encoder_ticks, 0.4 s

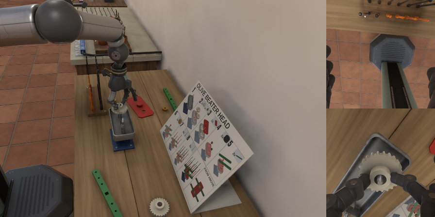R joints 104 25 -117 93 -68 12 117, 555 -144 156, -2 1 -100, 77 64 -1, 24, tips 0 -22 144, 23 78 145, 0 19 146, -23 78 145. L joints 143 38 -116 133 -69 36 -88, 383 164 359, 0 0 -100, 0 -100 0, 126, tips 0 76 145, 23 -74 147, 0 -74 147, -23 -74 147. Torso joints 742. Base. Camera 442 -967 746, 28 76 -59, 95 -30 8
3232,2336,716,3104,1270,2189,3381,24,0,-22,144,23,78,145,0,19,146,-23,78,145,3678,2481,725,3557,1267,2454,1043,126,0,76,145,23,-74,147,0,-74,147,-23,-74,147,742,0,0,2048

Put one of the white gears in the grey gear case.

3189,2329,706,3084,1296,2157,3372,9,0,-14,142,23,77,145,0,6,141,-23,77,145,3678,2481,725,3557,1267,2454,1043,126,0,76,145,23,-74,147,0,-74,147,-23,-74,147,742,0,0,2048
